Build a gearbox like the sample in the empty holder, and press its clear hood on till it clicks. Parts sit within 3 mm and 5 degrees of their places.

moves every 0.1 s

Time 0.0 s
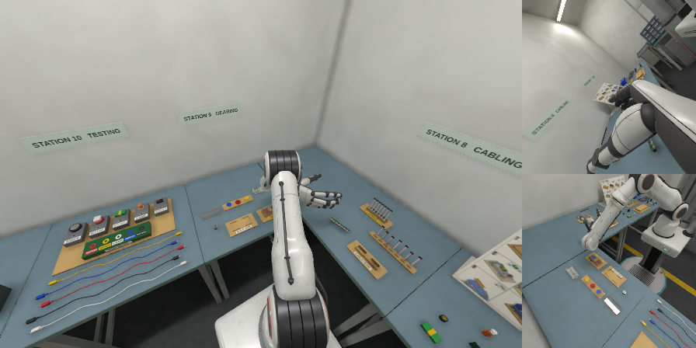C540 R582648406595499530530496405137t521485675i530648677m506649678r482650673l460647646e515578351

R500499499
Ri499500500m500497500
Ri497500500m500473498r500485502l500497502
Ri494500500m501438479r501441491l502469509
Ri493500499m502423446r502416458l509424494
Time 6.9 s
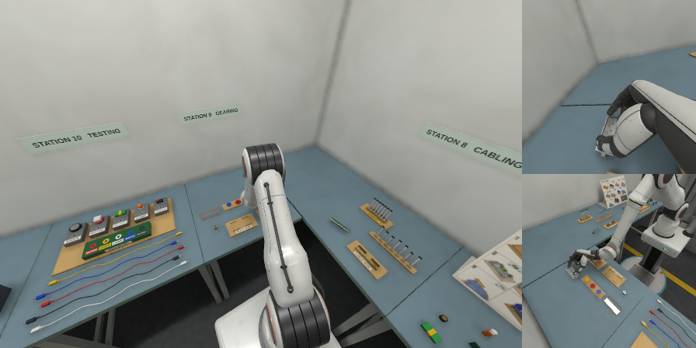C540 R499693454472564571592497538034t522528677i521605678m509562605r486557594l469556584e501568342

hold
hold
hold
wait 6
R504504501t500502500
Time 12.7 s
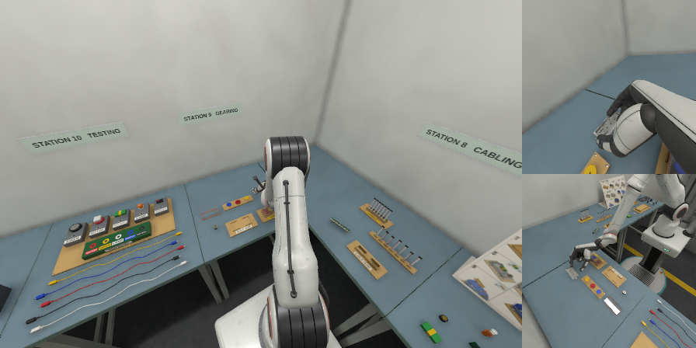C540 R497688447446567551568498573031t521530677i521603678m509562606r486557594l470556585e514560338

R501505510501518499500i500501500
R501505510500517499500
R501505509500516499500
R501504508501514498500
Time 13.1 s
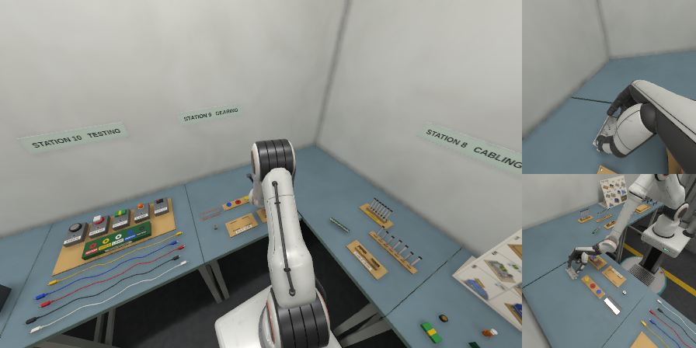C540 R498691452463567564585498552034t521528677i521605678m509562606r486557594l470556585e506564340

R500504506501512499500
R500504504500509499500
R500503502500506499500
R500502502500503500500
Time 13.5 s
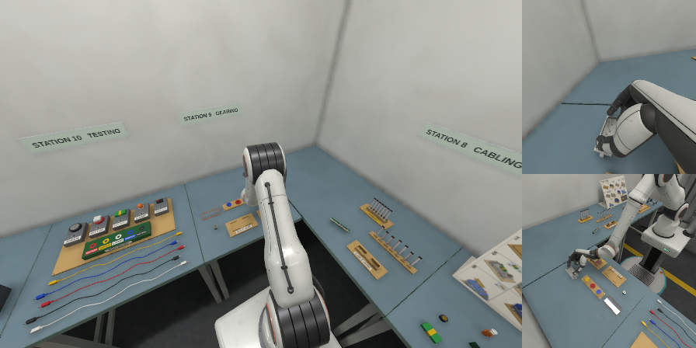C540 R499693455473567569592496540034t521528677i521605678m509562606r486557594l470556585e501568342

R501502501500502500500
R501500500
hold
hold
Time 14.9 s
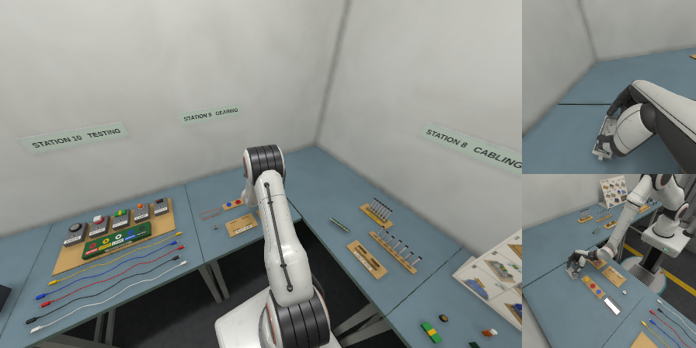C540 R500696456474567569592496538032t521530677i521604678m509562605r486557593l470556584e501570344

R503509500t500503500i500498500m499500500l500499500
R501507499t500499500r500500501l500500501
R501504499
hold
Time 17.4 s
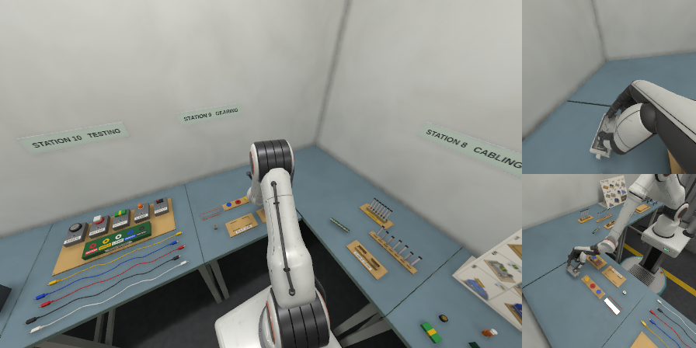C540 R500689453463568563585497553022t521537676i521598678m509562597r486558587l470557578e506564340

R496491486498480500500
R496494486498479500500
R497496486498479501500
R497498486499479501500
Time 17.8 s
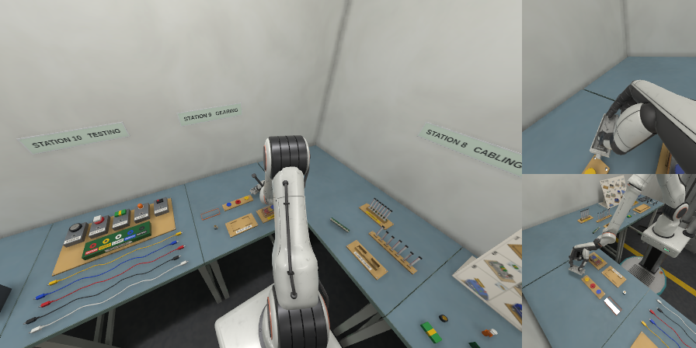C540 R497687448449570550568498573022t521537676i521598678m509562597r486558587l470557578e514559336

R496498486499479500500
R495498486499479500500
R495498486499479500500
R495499486498478500500
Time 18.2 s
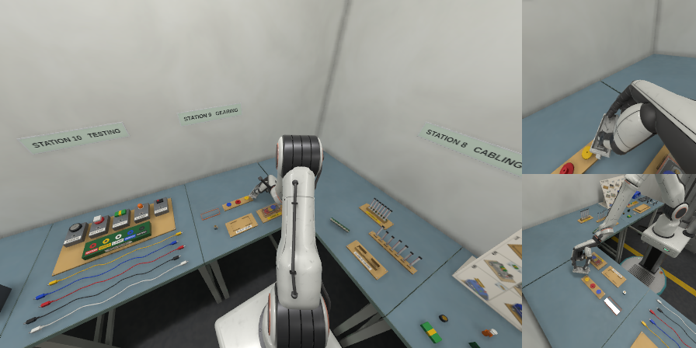C540 R494687441436571529540498592022t521537676i521598678m509562597r486558587l470557578e521558336

R494499486498476499500
R494499485499476499500
R493499485499476500500
R492499484499474499500t500503499r499501499
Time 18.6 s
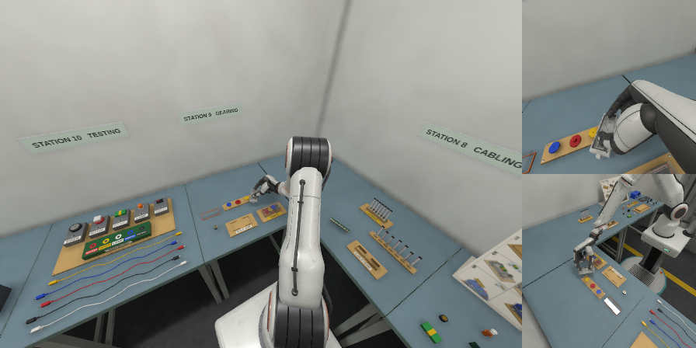C540 R490687433432573504506499600022t521537676i521598678m509562597r486558587l470557578e527560337

R492499484499474499500
R492499484499475499500
R491499484499475499500
R491499484499475499500
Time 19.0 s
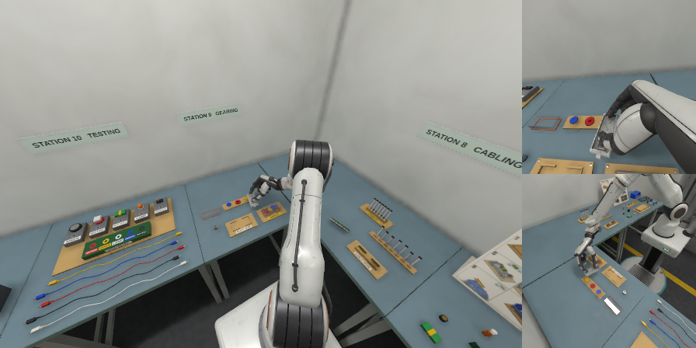C540 R487687425437575479469501595023t521536676i521598678m509562597r486559586l469557578e530564341

R491499484500474499500
R490499484500474499500
R489499483500474499500
R489499483500475499500
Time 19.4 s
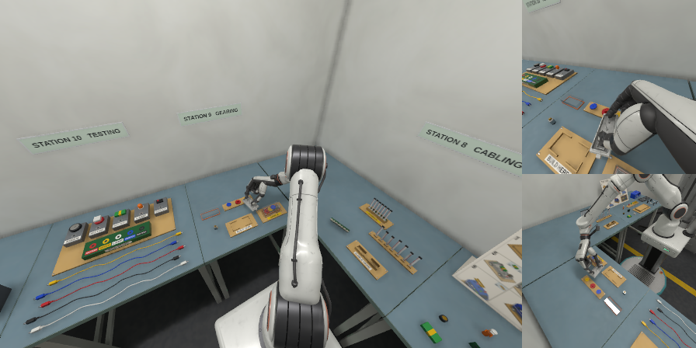C540 R484687418451577458436502577023t521536676i521598678m509562597r486559586l469557578e529571346

R490499483500475499500
R489499482501475499500
R489500483501475499500
R489499483500475499500
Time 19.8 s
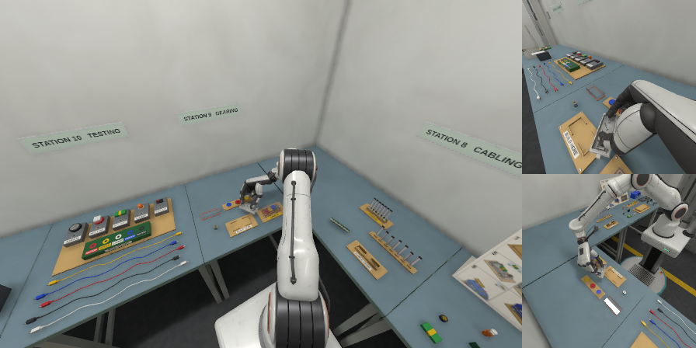C540 R481687411469578446415502552023t521536676i521598678m509562597r486559586l469557578e525577350

R488499482500475499500
R488499481501475499500
R488499481501475499500
R488499481501475500500
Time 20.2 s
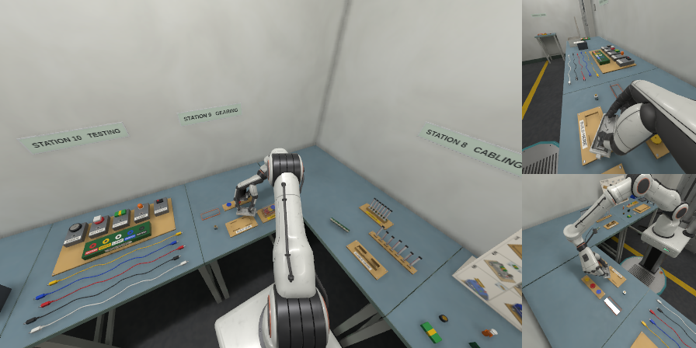C540 R477687403493580440402504517023t521536676i521598678m509562597r486559586l469557578e517582353

R488500481501476500500
R488500480501476500500
R489501480501476499500
R490502481501477500500
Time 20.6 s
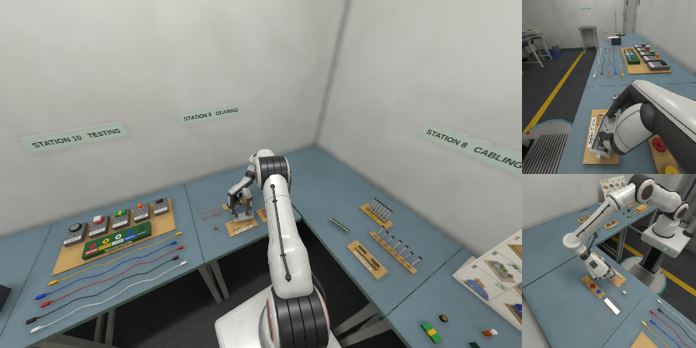C540 R473688395515581443402505480023t521536676i521598678m509562597r486559586l469557578e508585354

R491503484501481500500
R493504488501486500500
R496504492500491500500
R498504494500494500500
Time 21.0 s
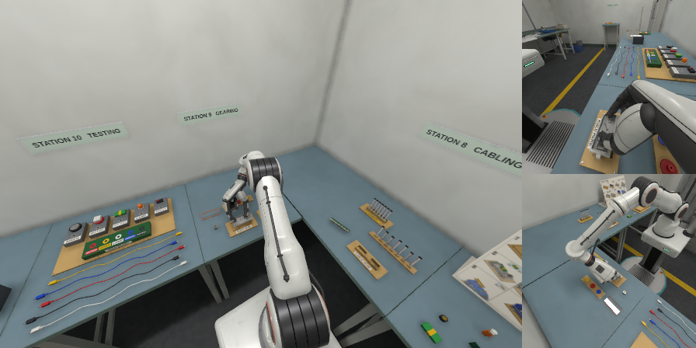C540 R471690390528582450409505458023t521536676i521598678m509562597r486559586l469557578e502587353

R499503496500497500500
R499502497
hold
R501500499
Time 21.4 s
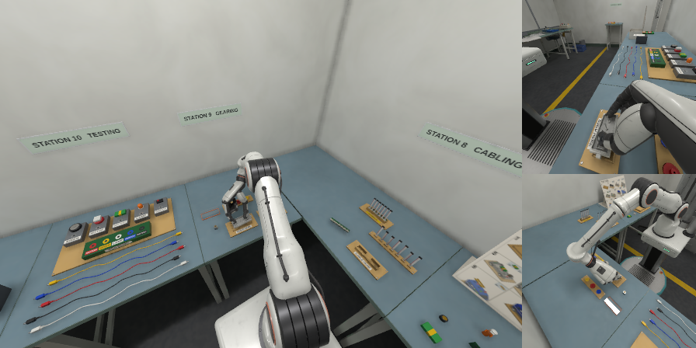C540 R471691389529582450410505456023t521536676i521598678m509562597r486559586l469557578e501587353

hold
R501499500500499500500
R500499500
hold
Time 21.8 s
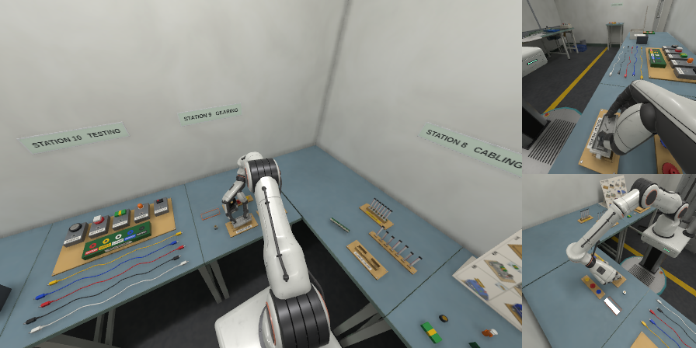C540 R471691390530582450411505456023t521536676i521598678m509562597r486559586l469557578e500588353

hold
hold
hold
hold
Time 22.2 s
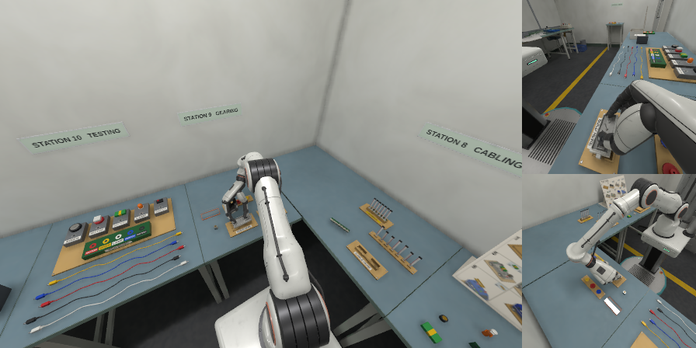C540 R471691390530582450411505456023t521536676i521598678m509562597r486559586l469557578e500588354

R500503499502500503500
R499506500503501504500
R499506500502501503500
R499505500
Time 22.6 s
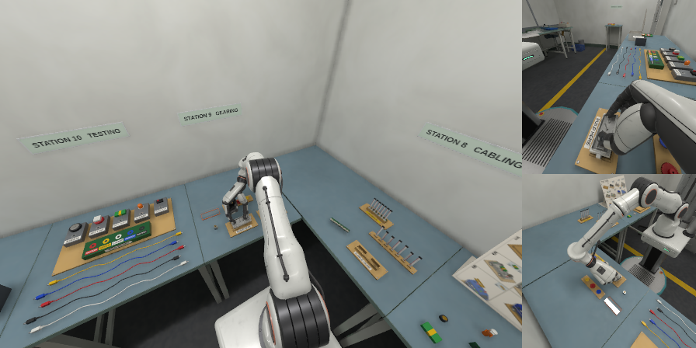C540 R470694390526584452410503456023t521536676i521598678m509562597r486559586l469557578e501587354

R500504499
R500502499
R499501498
R499501498500500501500
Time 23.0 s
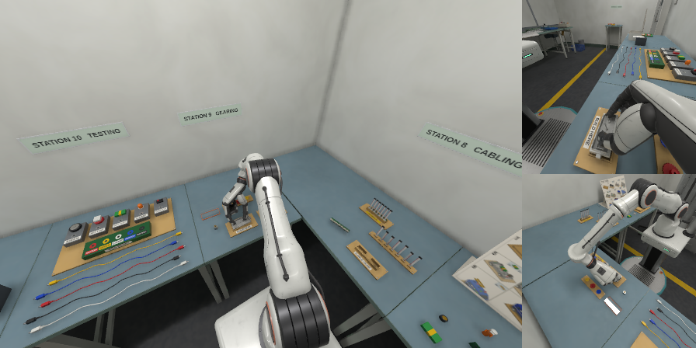C540 R470695390526584452410503456023t521536676i521598678m509562597r486559586l469557578e501588354

R501501499499500504500
R503502501497500506500
R503503500497500504500
R502502500497500500500
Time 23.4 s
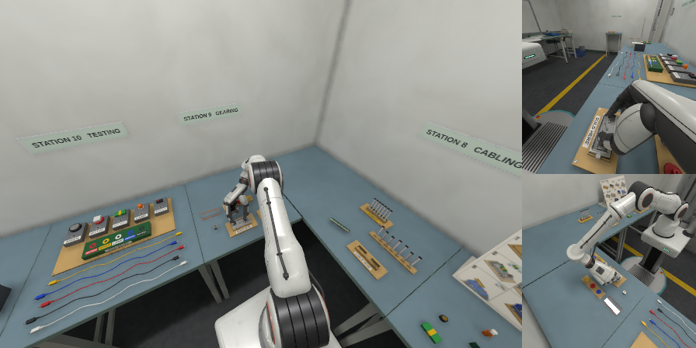C540 R470696390521584450410496456023t521536676i521597678m509562597r486559586l469557578e502591355

R499502501493500497500
R498504503489500495500
R498506504488500494500
R498505504490500494500
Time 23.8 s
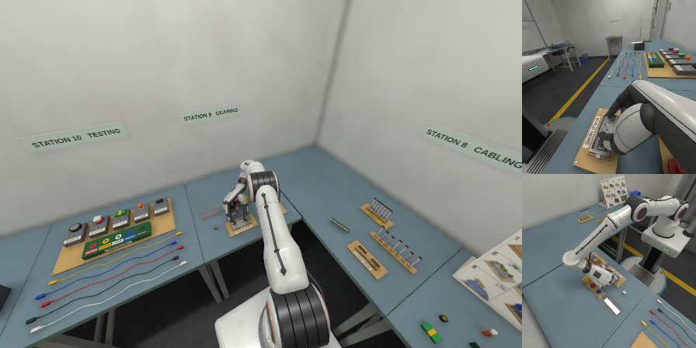C540 R470697391526574438410496457023t521536676i521597678m509562597r486559586l469557578e501605359

R499503501494500496500
hold
hold
hold
R501499499t500503500
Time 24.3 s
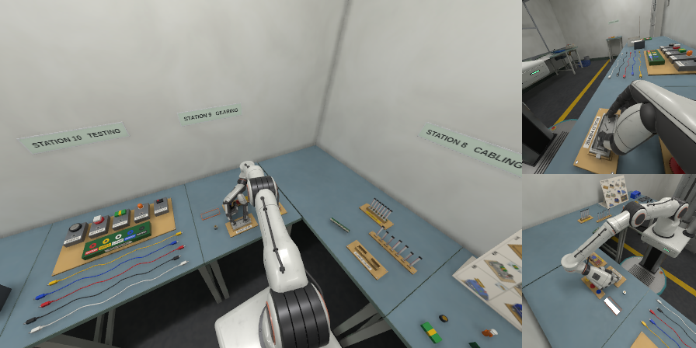C540 R470698391528571436410497457023t521536676i521597678m509562597r486559586l469557578e500612360

R501498499t500501500i500499500
R501497499t500499500i500501500
R500496499t500499500i500501500
R500491499t500498500i500502500
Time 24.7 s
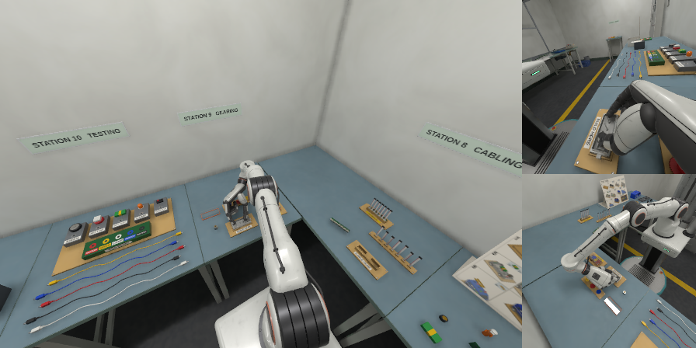C540 R470697391528571436410497457025t521535676i521599678m509562597r486559586l469557578e500611360

R500487499500501500500t500497500i500503500
R498486499501505500500t500494500i500506500m500500501r500500501l500500501
R495488498501510500500m500500503r500500503l500500502
R493490497501514501500m500498505r500498504
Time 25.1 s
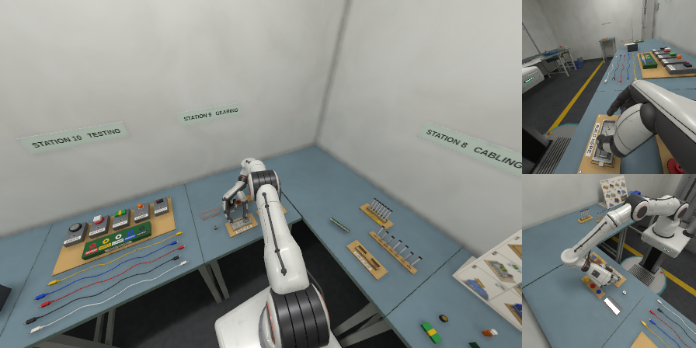C540 R468692391522572434406497466033t521529676i521605678m509562599r486558588l469557580e502604359

R492493496501517501500t500504500i500496500m500499507r500499506l501498506
R492495496502519500500t501504500m500500504r500499504l501498504
R492496496503519500500t501504500i501496499m500501499r500501499l501499500
R492497496503519500500t500499500i500499500m499501501r500500501l501500501
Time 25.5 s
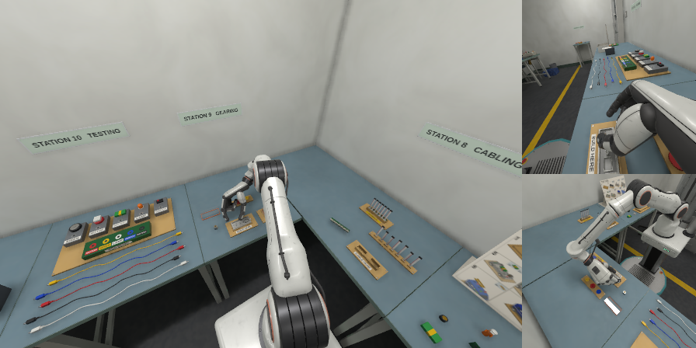C540 R463690389503573432400497493027t522533676i522600678m509562603r486558591l470556583e506590356

R491497495502519500500t500502500i500496500m499500500r500500499l501500500
R491498495502519500500t500501500i499500500m500500503r500500502l500500502
R491498495503519500500t500503500i500498500m500500501
R491498494503519500500t499500500m500500502
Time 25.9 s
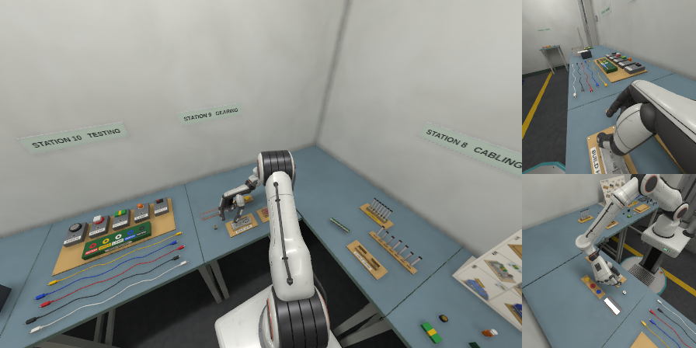C540 R458690388486575435402498518025t522534676i522600678m509561605r486557593l469555584e510578350

R491498494502519499500i500499500
R491499494502519499500t500499500
R490499494502519499500
R490499494502519499500
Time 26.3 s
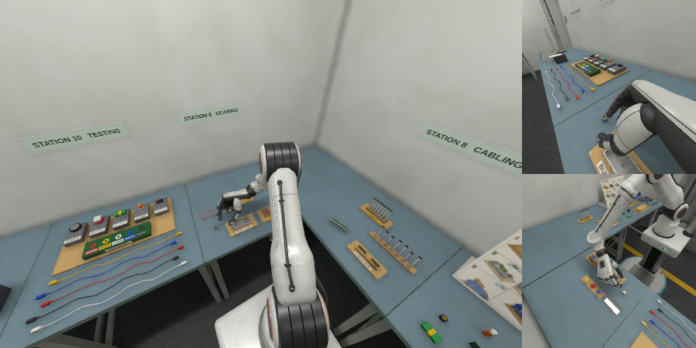C540 R453690386470577443411498545025t521534676i522599678m509561606r486557593l469556584e512567344

R490499494502519499500
R490499493502519499500
R490500493502518499500
R489501493502519498500
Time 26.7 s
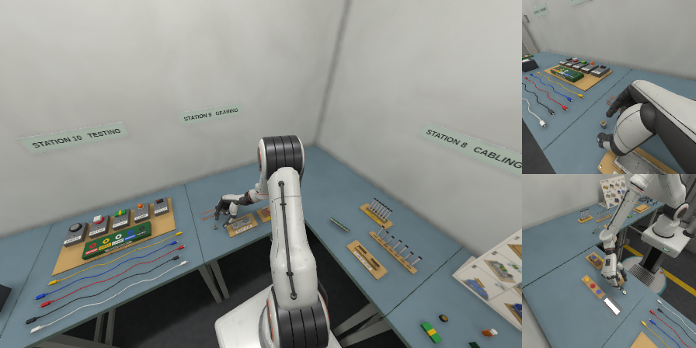C540 R447690384455578458430498571025t521534676i522599678m509561606r486557593l469556584e511559336

R489501493502519498500
R490501493501518498500
R490503494501517498500
R491504495501514499500
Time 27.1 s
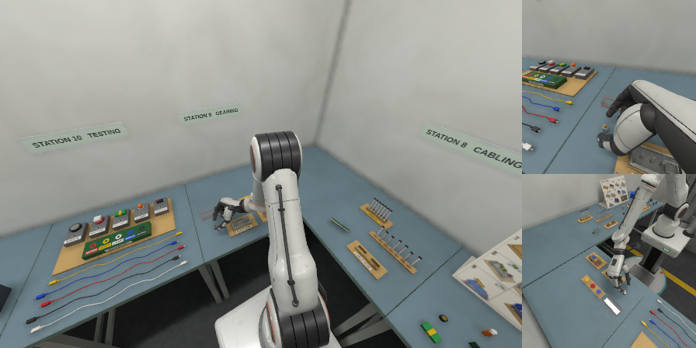C540 R442692383447580472451499587025t521534676i522599678m509561606r486557593l469556584e507553329

R494505495501511499500
R496506496501508499500
R498507498
R499507499500502500500
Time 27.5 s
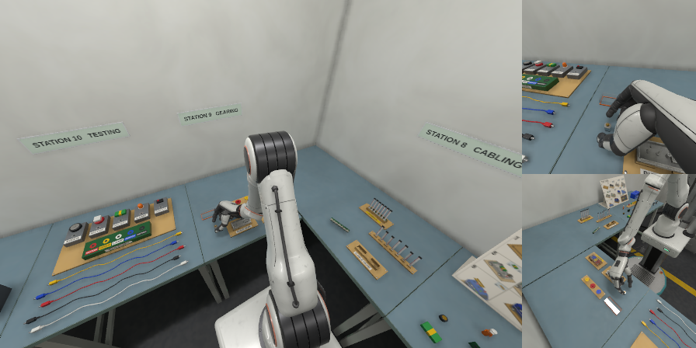C540 R441695382446581477460498591025t521534676i522599678m509561606r486557593l469556584e504552327

R500504500
hold
hold
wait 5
R499503503500499500500t500505500i500495500
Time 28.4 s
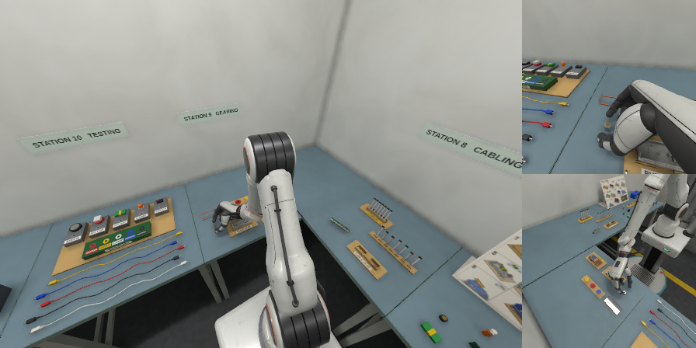C540 R441696382445581478460498592025t521534676i522599678m509561606r486557593l469556584e504553328

R497507506t500510500i500489500
R497510506t500502500i500497500m500501499l501500499
R499509502t500502500i500497499m500500496r500500497l501500497
R500507500t500502500i500496500m500501500r500500501l501500500
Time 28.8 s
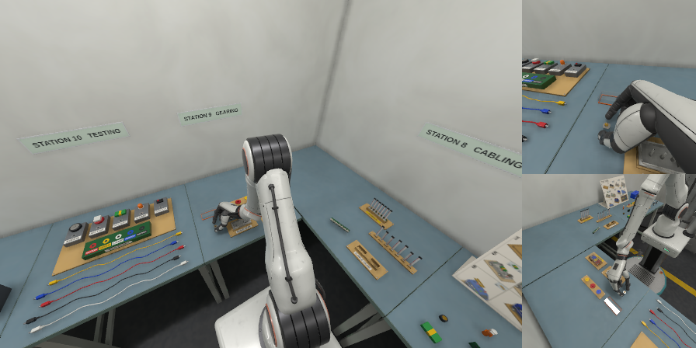C540 R439700384446581477459499591017t521539676i522593678m509562604r486557593l470556583e503556332

R501504500i499496500m500500501r500500501l500500501
Rt500504500i500497500
Rt500501500i500498500
Rt500502499i500497499m500500498r500500498l501500498
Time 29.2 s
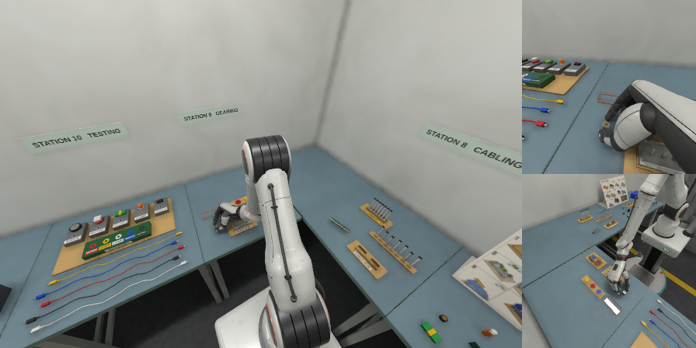C540 R440701384446581477459499591011t522543676i522589678m509562605r486557594l470555584e503557333

Rt500503500i500496500m500500501r500499500l501500500
Rt500503500i500496500m500500501r500500501
hold
Rt499503500i500496500l500500501
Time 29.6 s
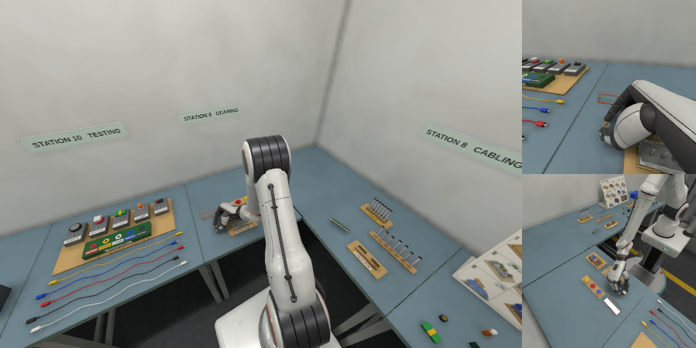C540 R440701384446581477459498591006t522546676i522584678m509562606r486557594l470555584e502557333

Rt499503500i500496500
Rt500503500i501496500
Rt500499500i500499500
Rt500502499i500497499m500500498r500500498l500500498
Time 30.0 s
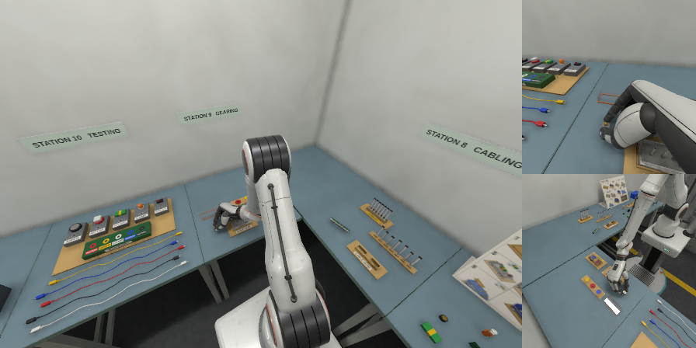C540 R440701384446581477459498591003t521548677i523582678m509562606r486557594l470555585e502557333

Rm500500496r500500496l500501497
Rt501504499m500499495r500500496l501500496
Rm500500496r500500496l501501497
Rm500500497r500501497l501501498
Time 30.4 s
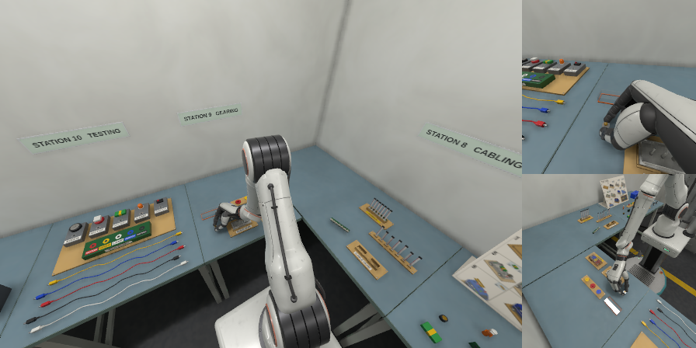C540 R440701384446581477459499591002t521548676i523581678m509562601r486557590l470556581e502557333

Rl500501498
Rt500503500i500497499m500500498
hold
R500495499
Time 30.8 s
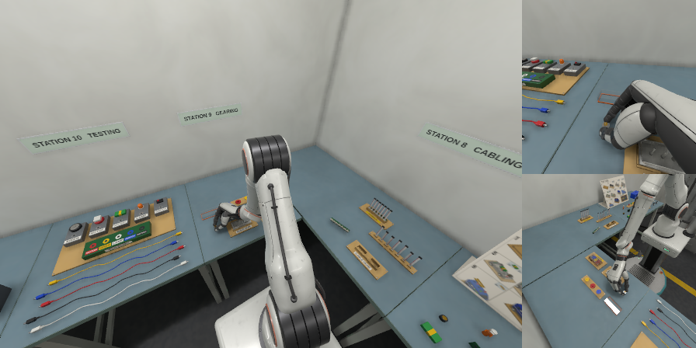C540 R440701384446581477459499591003t521548676i523581678m509562599r486558588l470557579e502557333

R500491499
R501486499
R503482500
R509475502
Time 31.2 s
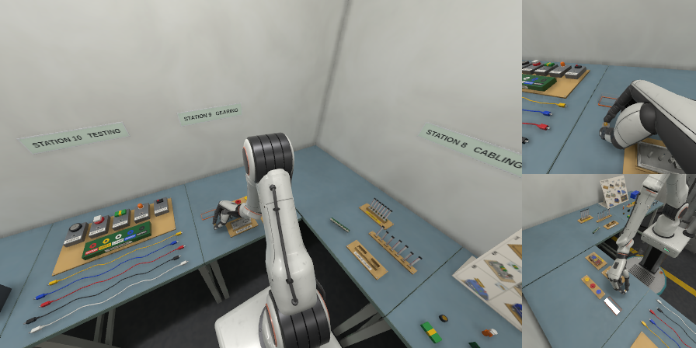C540 R440696384446581477460498591003t521548677i523581678m509562598r486558588l470557579e504554329

R518471504
R533477508500499500500
R544487511
R550494514
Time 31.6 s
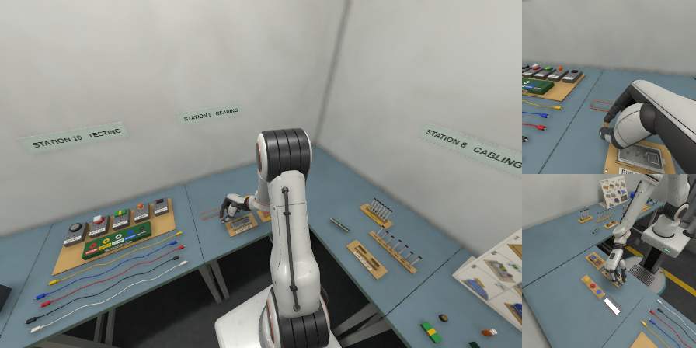C540 R450687387446581478459498591003t521548677i523581678m509562598r486558588l470557579e512548324

R551498514500499500500
R549503513
R546506512500499500500
R534511508
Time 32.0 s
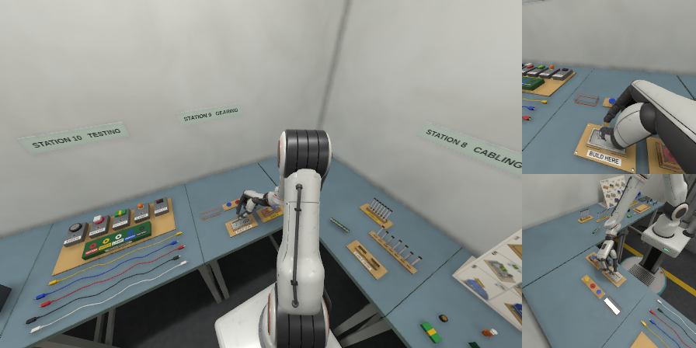C540 R473687394446581477458498591003t521548677i523581678m509562598r486558588l470557579e523551327

R523515505500499500500
R512516502
R504512500
R500507500
